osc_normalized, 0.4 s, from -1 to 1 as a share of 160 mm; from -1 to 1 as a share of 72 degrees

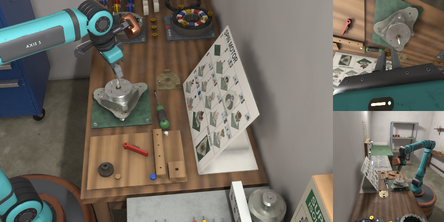R 509 77 995, 20 0 -98, -12 99 -2, 15. Camera 233 -841 1801, 30 62 -73, 89 -46 -1

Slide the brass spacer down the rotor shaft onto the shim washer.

[0.007, 0.157, -0.214, 0.009, -0.037, -0.059, 0.85]
